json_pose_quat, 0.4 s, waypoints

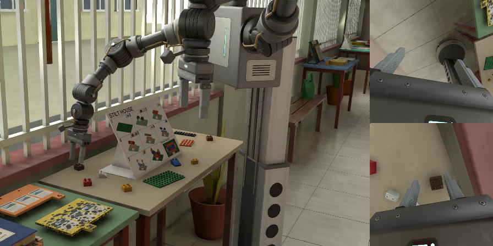R 576 -381 56, 16 8 -98, 44 -90 0, 54. L 426 468 466, 0 0 -100, 0 -100 0, 110. Base. Camera 894 1480 725, -39 -88 -26, -92 39 4
{"right": {"position": [0.576, -0.381, 0.056], "rotation": [0.019, -0.970, -0.226, -0.085], "gripper": 0.054}, "left": {"position": [0.426, 0.468, 0.466], "rotation": [0.000, 1.000, 0.000, 0.000], "gripper": 0.110}, "base": [0.000, 0.000, 0.000]}

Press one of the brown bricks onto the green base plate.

{"right": {"position": [0.563, -0.397, 0.056], "rotation": [0.020, -0.970, -0.226, -0.085]}, "left": {"position": [0.427, 0.468, 0.466]}}
